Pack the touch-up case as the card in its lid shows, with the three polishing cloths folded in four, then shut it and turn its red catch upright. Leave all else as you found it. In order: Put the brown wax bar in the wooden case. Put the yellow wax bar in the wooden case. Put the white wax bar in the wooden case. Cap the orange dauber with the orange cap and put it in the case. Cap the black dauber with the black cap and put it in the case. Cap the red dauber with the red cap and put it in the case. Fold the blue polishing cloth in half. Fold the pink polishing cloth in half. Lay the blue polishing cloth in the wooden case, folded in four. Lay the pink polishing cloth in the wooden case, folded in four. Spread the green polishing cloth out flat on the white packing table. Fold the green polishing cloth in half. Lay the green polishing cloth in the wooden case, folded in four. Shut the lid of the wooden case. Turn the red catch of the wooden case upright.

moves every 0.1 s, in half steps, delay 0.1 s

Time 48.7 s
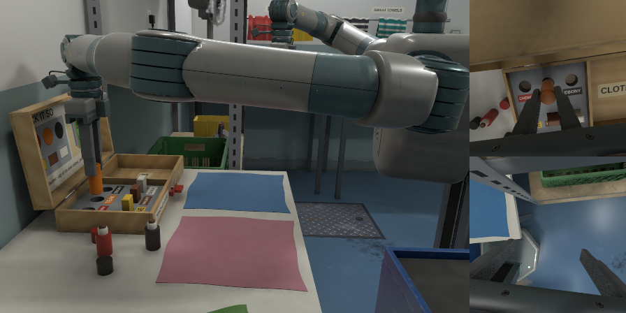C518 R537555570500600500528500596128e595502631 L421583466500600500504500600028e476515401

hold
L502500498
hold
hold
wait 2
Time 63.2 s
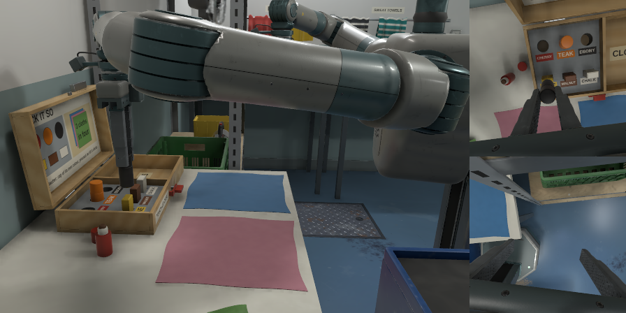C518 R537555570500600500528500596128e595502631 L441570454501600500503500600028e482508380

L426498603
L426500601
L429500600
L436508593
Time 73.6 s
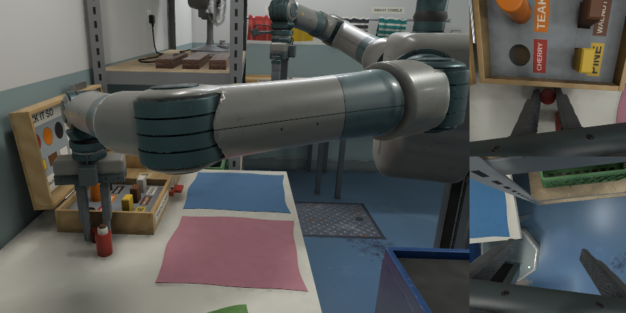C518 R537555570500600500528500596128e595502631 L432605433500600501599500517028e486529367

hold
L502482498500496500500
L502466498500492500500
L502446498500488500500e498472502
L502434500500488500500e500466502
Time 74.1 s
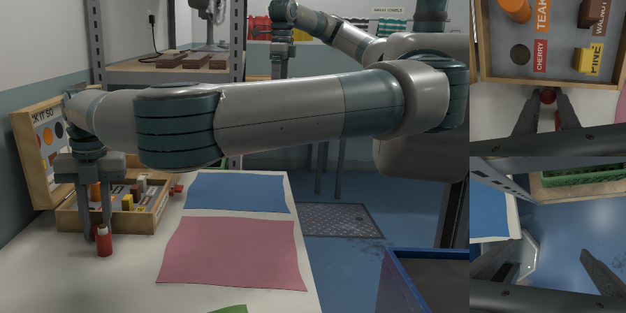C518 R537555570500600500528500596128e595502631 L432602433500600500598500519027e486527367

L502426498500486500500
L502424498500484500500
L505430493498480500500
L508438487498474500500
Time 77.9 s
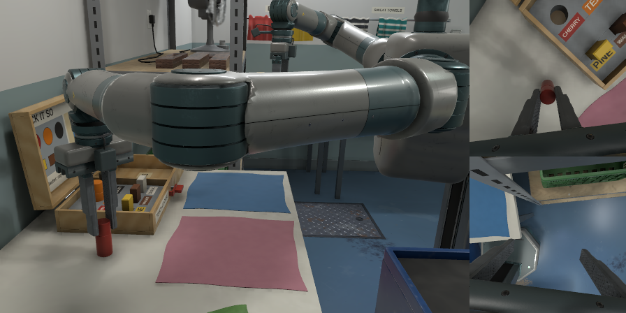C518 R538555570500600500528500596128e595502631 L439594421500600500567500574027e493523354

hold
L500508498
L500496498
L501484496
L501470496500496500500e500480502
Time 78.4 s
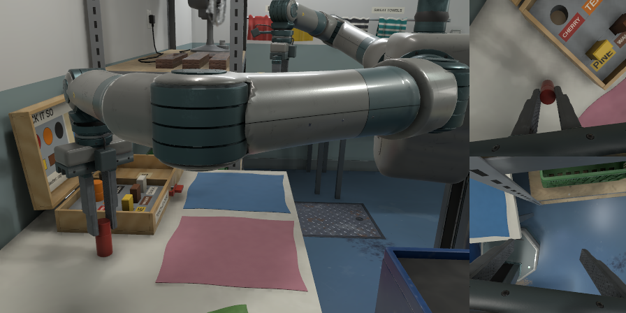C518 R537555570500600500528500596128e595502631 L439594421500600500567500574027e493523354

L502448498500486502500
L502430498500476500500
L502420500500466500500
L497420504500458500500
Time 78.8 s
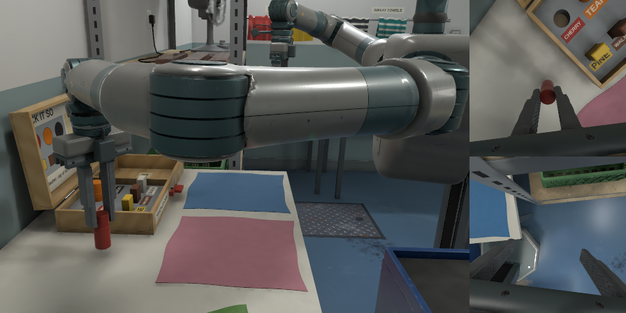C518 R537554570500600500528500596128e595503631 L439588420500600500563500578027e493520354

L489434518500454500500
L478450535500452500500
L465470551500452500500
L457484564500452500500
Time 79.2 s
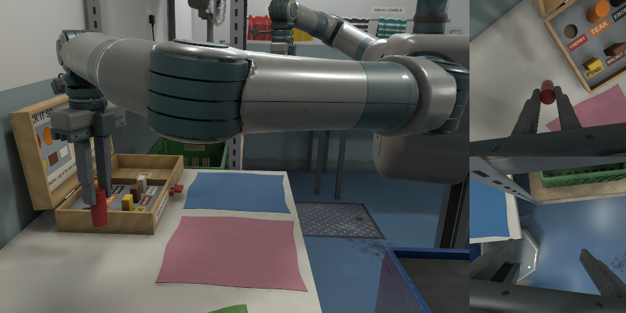C518 R538554570500600500528500596128e595503631 L437577422500600500544500590027e492515357

L451494575500454500500
L448498582500456500500e457488596
L449498589500464502500e458490603
L452498591500472502500
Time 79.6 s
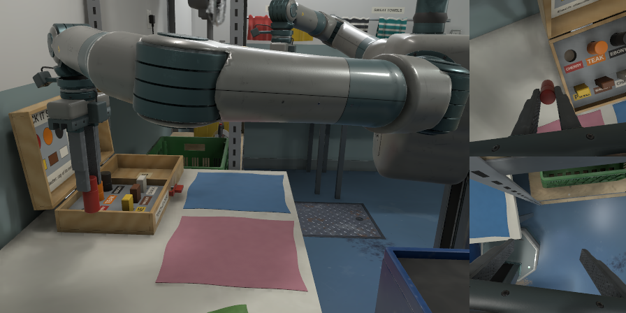C518 R537554570500600500528500596128e595502631 L429576434501600500517500599027e484513373

L459502588500480502500
L464510579500484502500
L474524557
L486534534
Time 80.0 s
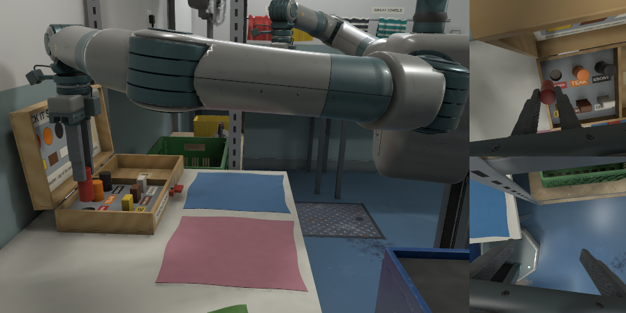C518 R537555570500600500528500596128e595502631 L422576446501600499506501600027e480513384

L495540515
L499536504
L500526500
hold
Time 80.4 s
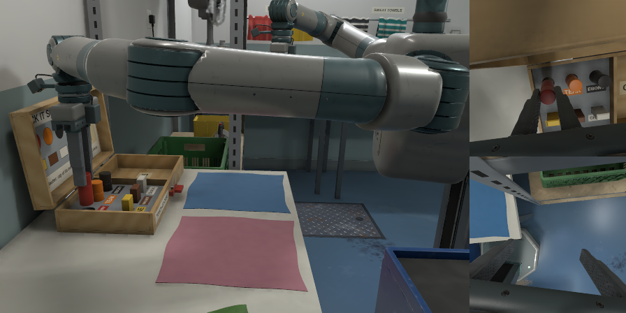C518 R537555570500600500528500596128e595502631 L420582451500600499504501600027e478516389

hold
L502500498500498500500
hold
hold
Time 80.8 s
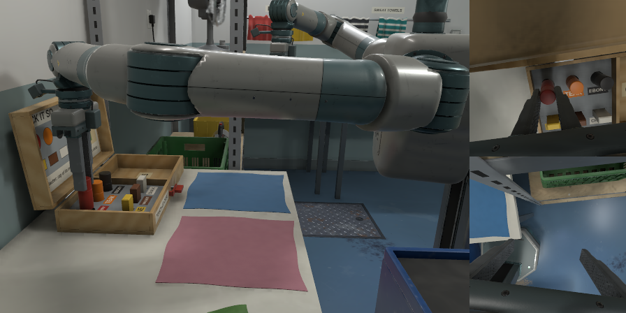C518 R537555570500600500528500596128e595502631 L420584451500600499504501600027e478517389

hold
hold
L504502499
L504508499
L505512497
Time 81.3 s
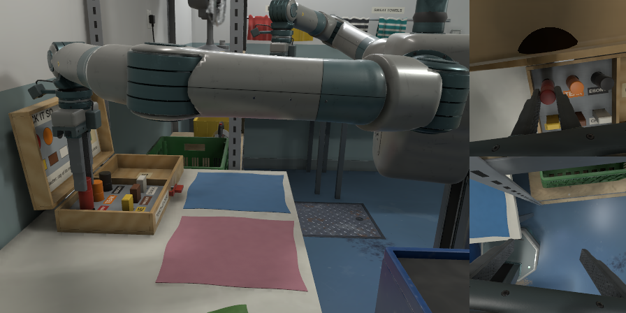C518 R537555570500600500528500596128e595502631 L420584451500600499503501600027e478518389

L503514496
L502514498
L502514498
L502514498
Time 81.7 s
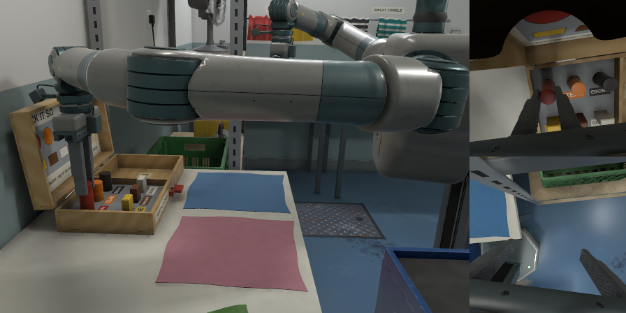C518 R537555570500600500528500596128e595502631 L421587451500600499503501600027e478519388

L502514498
L502514498
L502514498
L502514498
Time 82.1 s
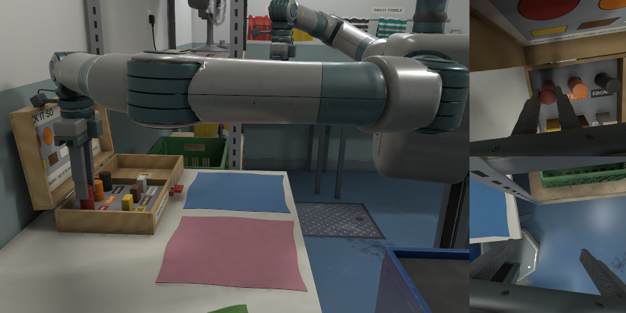C518 R537555570500600500528500596128e595502631 L421589451500600499503501600027e478520388

L502512498
L502512498e499502506
L502512498
hold
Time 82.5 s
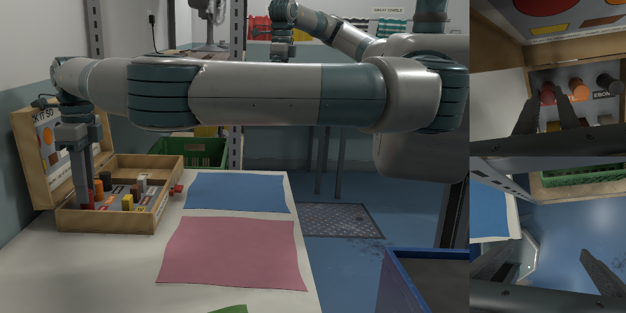C518 R537555570500600500528500596128e595502631 L421591451500600499503501600027e478521388

L502506498
hold
L500498498
hold
hold
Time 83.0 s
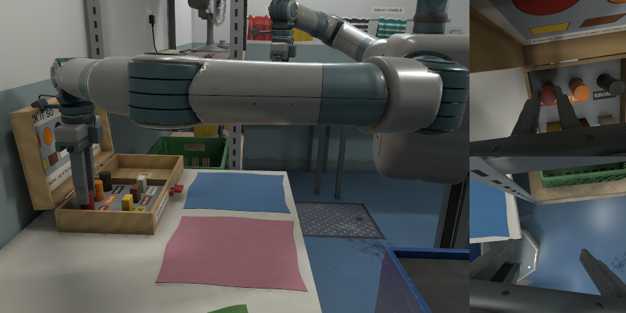C518 R538555570500600500528500596128e595503631 L421592451500600500503500600027e478521388

hold
hold
hold
L502500498500500500511
hold
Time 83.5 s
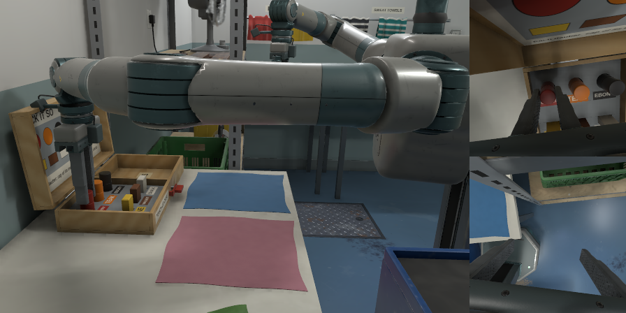C518 R538555570500600500528500596128e595503631 L421592451500600500503500600027e478521388

hold
L502498500
hold
hold
hold
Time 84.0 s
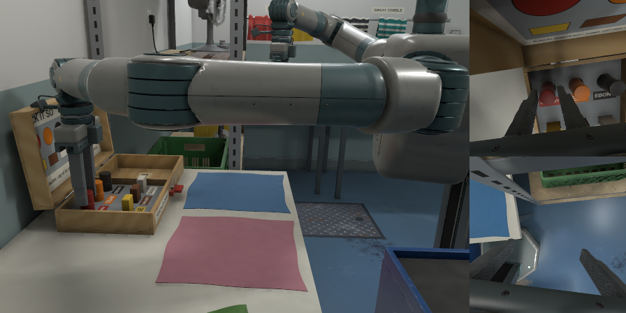C518 R537555570500600500528500596128e595503631 L421592451501600499503501600038e478521388

L502480498
L500464498
L500442498
L500430498
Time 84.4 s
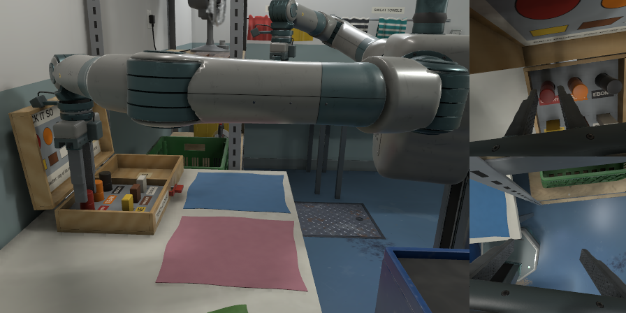C518 R537555570500600500528500596128e595503631 L421589451500600500503500600038e478520388

L502430498
L502438498
L502460498
hold
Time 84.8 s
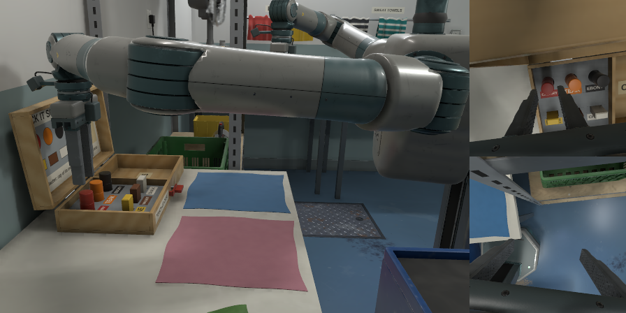C518 R538555570500600500528500596128e595503631 L421579451500600500503500600038e479516389

L500490498
hold
hold
hold
B499500501
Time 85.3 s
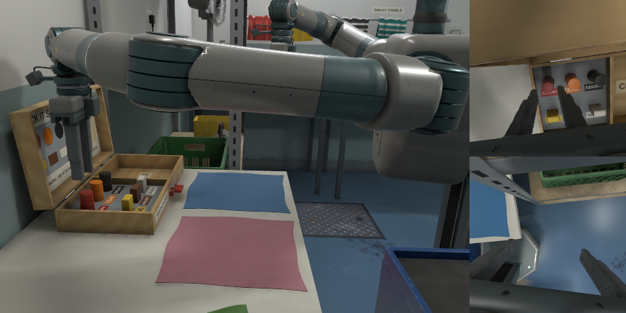C518 R537555570500600500528500596128e595503631 L420577451501600499503501600038e479514389

B491498505
B477496513
B461492522
L511488496502500502500 B451490527
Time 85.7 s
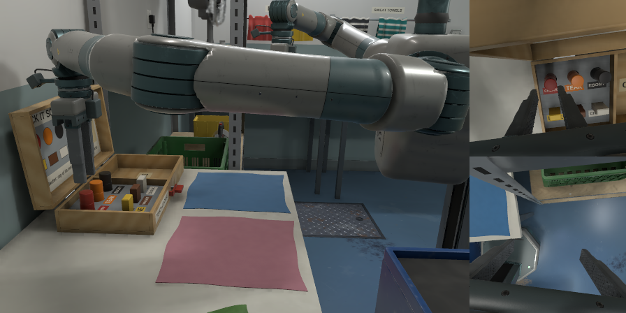C518 R540555568501600500525500597128e598503629 L426578446501600499501501600038e490514383

B447489529
B451490528
B461492523
B476496514
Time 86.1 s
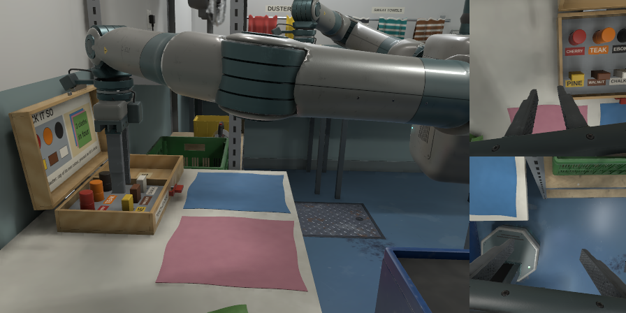C518 R556554559500600500517500598128e605503626 L452576428500600500492500600038e518514372

hold
hold
hold
hold
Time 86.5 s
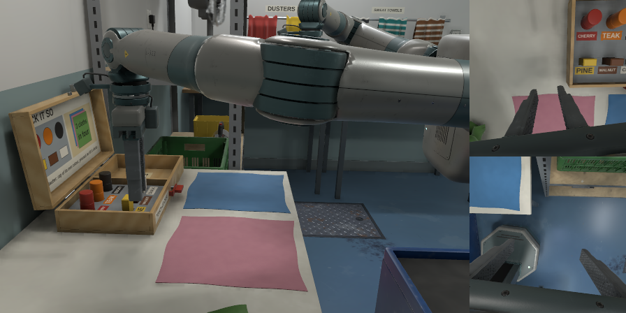C518 R557555558500600500516500599128e606503625 L455577425500600500491500600038e521515371

hold
hold
hold
hold
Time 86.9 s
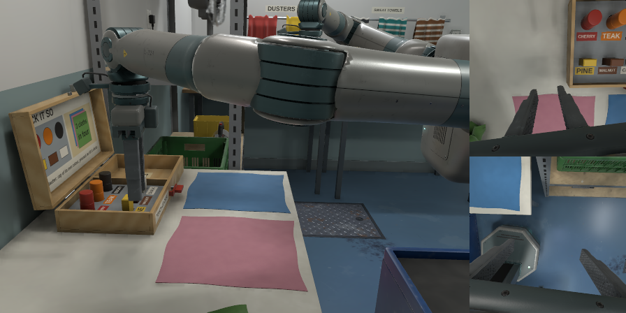C518 R557554558500600500516500599128e606503625 L456577425500600500491500600038e521514371

hold
hold
L504498499
hold
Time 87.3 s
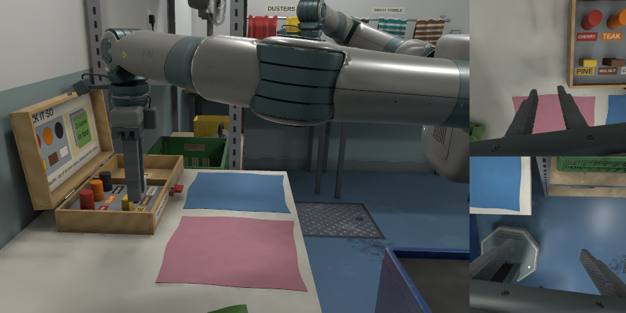C518 R557555558500600500516500599128e606503625 L455577425500600500491500600038e521514371

hold
R496504485500500500495 L507500517
R489512470500498500484 L512500537500502500500
R479524446 L521502566500504500500
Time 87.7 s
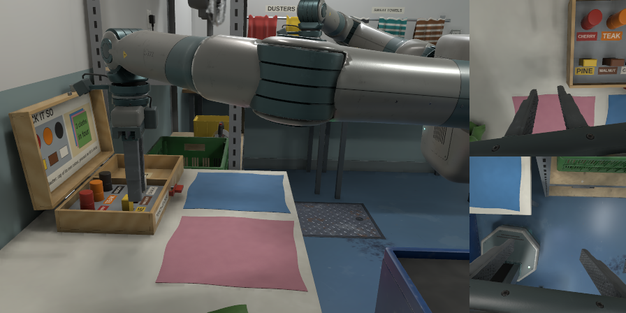C518 R557555558500600500516500599124e606503625 L456577426500600500491500600038e521514371

R470534428500496500488 L528506588500506500500
R464540415500496500500 L533508607500506500500
R461542406500496500489e399492449 L534508613500506500500e480502572
R459544404500496502500e398490442 L535508617500506500500e482500580
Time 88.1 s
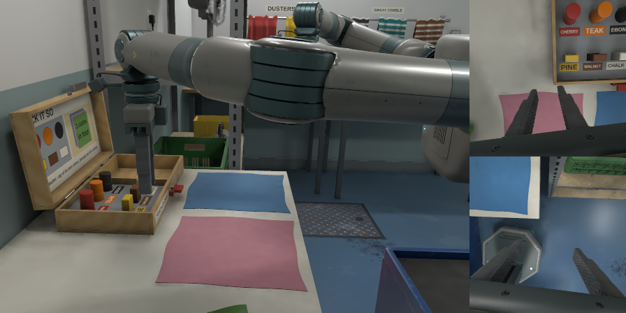C518 R552560547501600500514500599089e591501619 L459578440500600500494500600038e518515380

R458544402500494502488 L537508618502506500500e482500580
R458544402 L537508618502506500500
R458544402498494502489 L537508620502508500500
R458546402 L537508620
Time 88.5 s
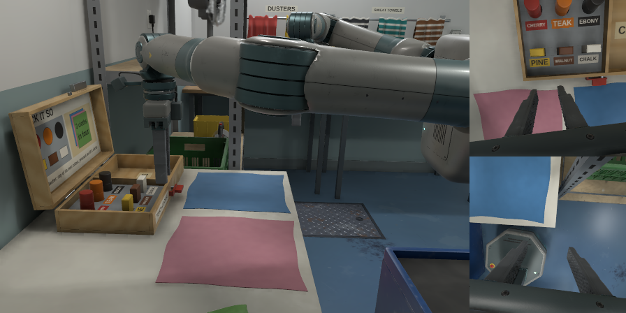C518 R546566534500600501512499599077e579500611 L464580456500600500496500600038e516515389

R458546402498496500488 L537508620500508500500
R458546402500496500500e410516418 L537508620e494504598
R460546402500494502491 L537508620500506502500
R461548406 L537508618502506502500
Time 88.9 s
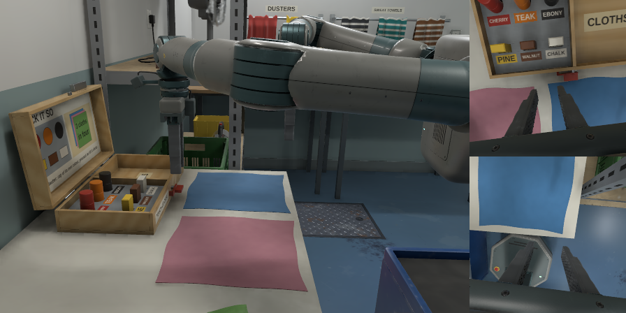C518 R539574519501600500510500600054e565503599 L469581475501600500500500600038e514516403

R466554415500496502496 L537510618502508500500
R471560430 L534518609
R479564446500498502500 L530530600500506500500
R486566463 L524544577
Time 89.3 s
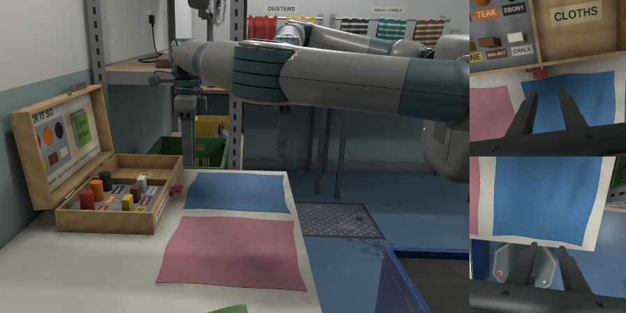C518 R533583505501600501507499600041e552508585 L474584495501600500504500600038e515518422

R492564476498498502500e481540481 L519556554500504502500e507532554
R496562487 L513564531e505534533
R499560494 L508564515
R503558496 L503562505502500500500
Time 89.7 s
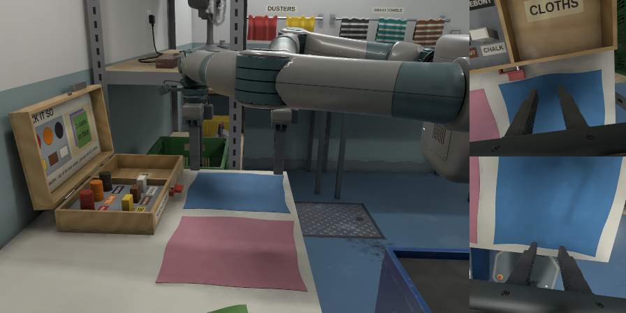C518 R531593501500600500506500600041e549514582 L477592504500600499506501600038e516522428

R502556498 L502562500
R502552498 L502558498
R502546498 L502550498
R502532498 L502534498
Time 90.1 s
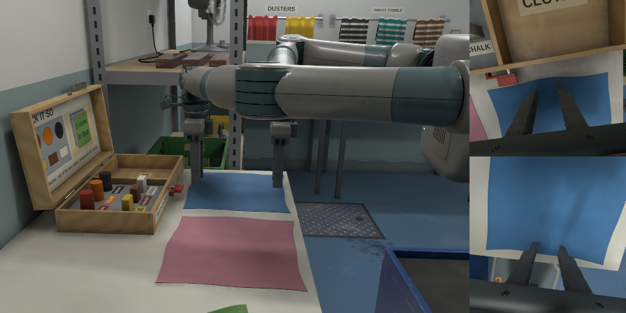C518 R531601501500600500506500600041e549518582 L477601504500600500506500600038e516527428

hold
hold
hold
hold
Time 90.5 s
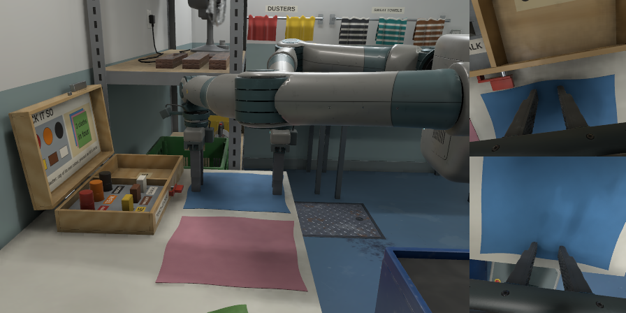C518 R531605501500600500506500600041e548521582 L477606504500600500506500600038e516530429

hold
hold
hold
R503496496
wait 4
R502500498 L502500498
R502502498 L502502498
R502504498 L502504498
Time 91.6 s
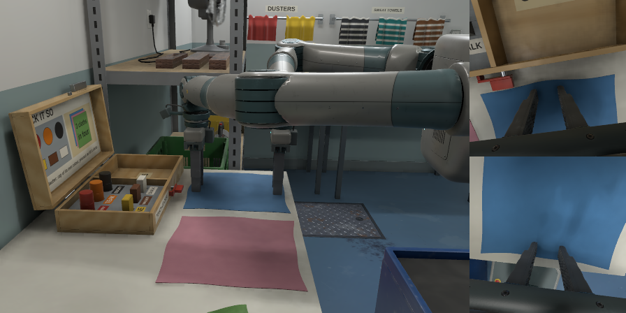C518 R531605501500600500506500600041e548521582 L477606504500600500506500600038e516530428

R502506498 L502506498
R500506498 L502508498
R500506498502500500497 L502506498
R500506498500500500508
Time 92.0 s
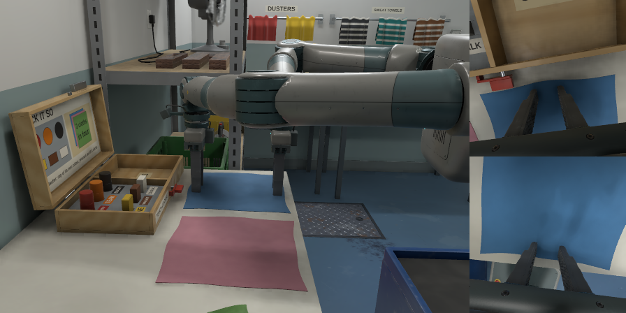C518 R531606501500600500506500600041e548521582 L477606504500600500506500600038e516530429

R500506500500500500510
R502504500
R502504502500500500493
L502504498
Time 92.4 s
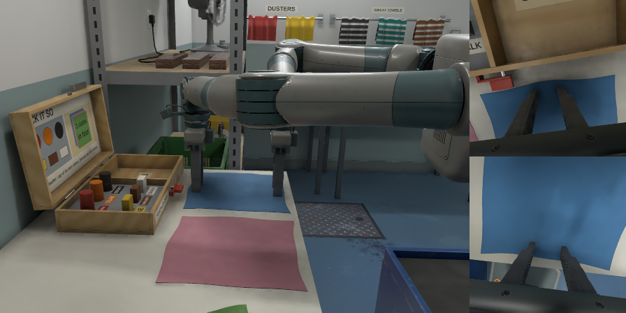C518 R531606500500600500506500600049e548521582 L477606504500600500506500600038e516530429

hold
R502502500500500500497
hold
R502504500500500500493 L502504498500500500494
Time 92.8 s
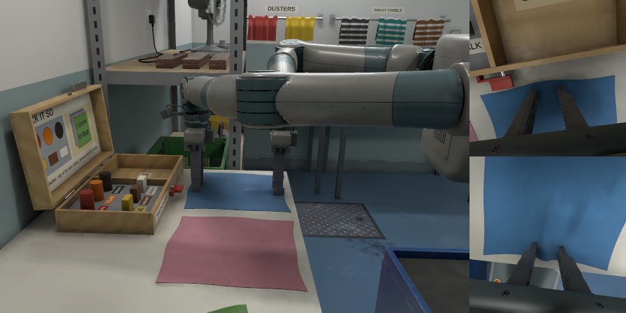C518 R531606501500600500506500600039e548521582 L477606504500600500506500600038e516530429

hold
hold
hold
R500502498500500500496 L502504498500500500496
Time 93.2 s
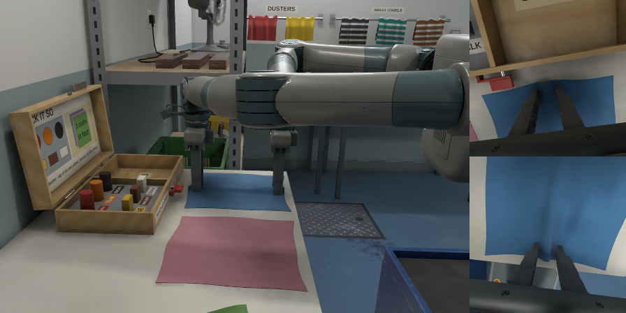C518 R531606501500600500506500600032e548521582 L477606504500600500506500600033e516530429

hold
R500504498
hold
R502504498500500500494 L502506498500500500494
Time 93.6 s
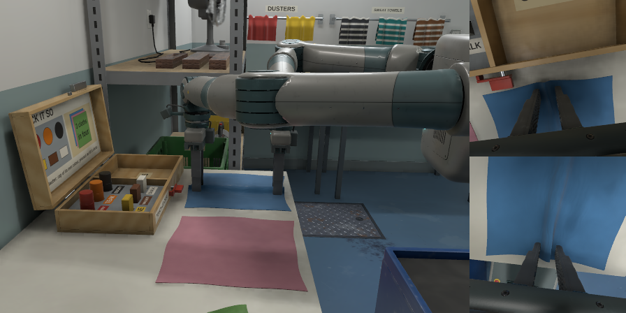C518 R531606501500600500506500600028e548521582 L477606504499600500506500600029e516530429

hold
L500504498
hold
R502502500500500500496 L500506498500500498495
hold
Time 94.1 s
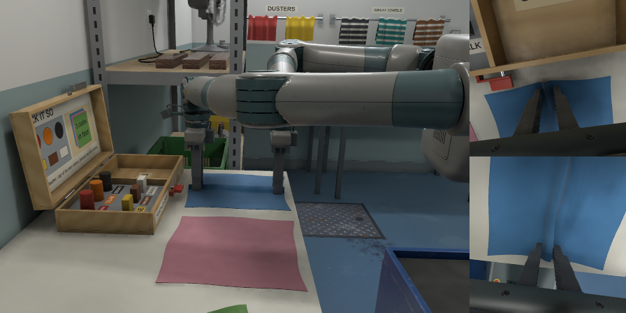C518 R531606501500600500506500600019e548521582 L477606504499600500506500600018e516530429

R502504500 L503504496
hold
R502504500500500500494 L503504496500500500495
L502506498
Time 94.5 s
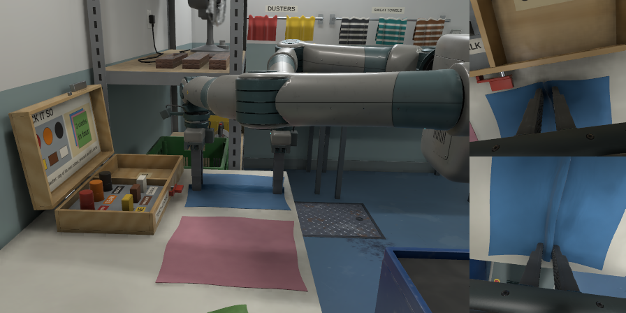C518 R531606501500600500506500600013e548521582 L477606504500600500506500600013e516530429

hold
L502504498
R502504498500500500496 L502504498500500500496
hold
hold
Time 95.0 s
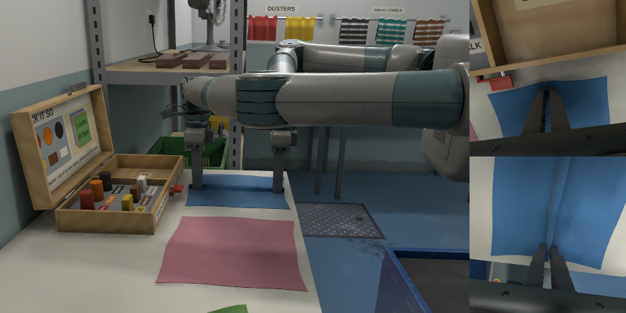C518 R531606501500600500506500600011e548521582 L477606504500600500506500600009e516530429

L502506498
R502502498500502500496 L502506498500500500497
R502502500500502500504 L502504498
R500504500500500500504 L502504498500500500505
hold
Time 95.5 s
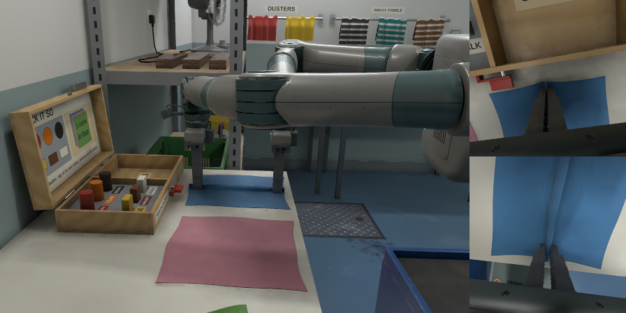C518 R531606501500600500506500600010e548521582 L477606504499600500506500600003e516530428

L502506498500500498497
hold
hold
L502504498
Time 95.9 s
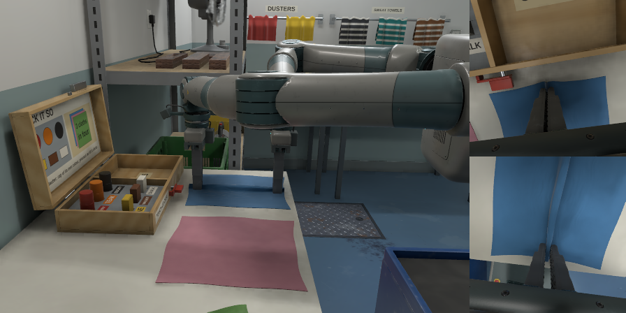C518 R531606501500600500506500600010e548522582 L477606504500600500506500600002e516530429

hold
L502504498500500500504
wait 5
R502488500 L502490498
R502474500 L502474498
R502458498 L500458498
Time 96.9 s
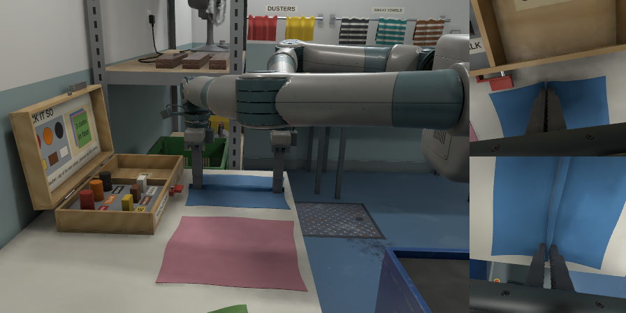C518 R531605501500600500506500600010e548521582 L477606504500600500506500600002e516530428

R502446498 L503444496
R503442496 L503440496
R502440498 L503440496
R502440498 L502440498
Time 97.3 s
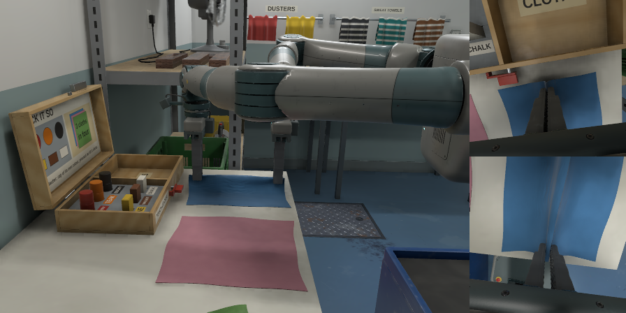C518 R531597501500600500506500600010e549516582 L477597504500600500506500600002e516525428

R502440500502502498500 L502440498
R502440500 L502442500
R502442502 L502440502
R501442506500500500500 L503442507e505466519
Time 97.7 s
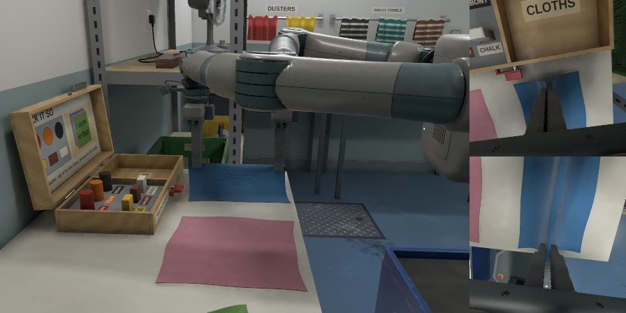C518 R531588501500600501506499600010e550510582 L477588504500600500506500600002e516521428

R502444512e516468515 L504442513
R503444519e519466517 L503444519498500500500
R504448525 L504446525
R504452525 L504452525
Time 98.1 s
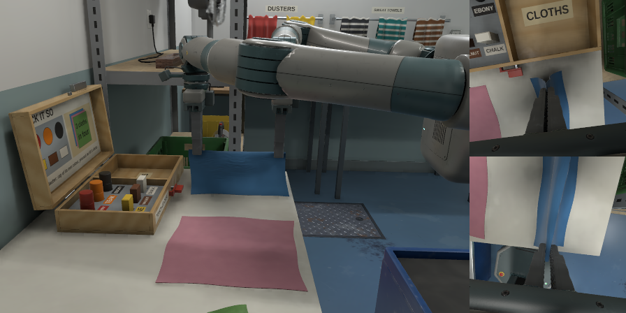C518 R531580503500600500506500600010e552506584 L477580507500600500506500600002e516516430

R502458525 L504458523
R501470516 L504472515
L501482508
hold
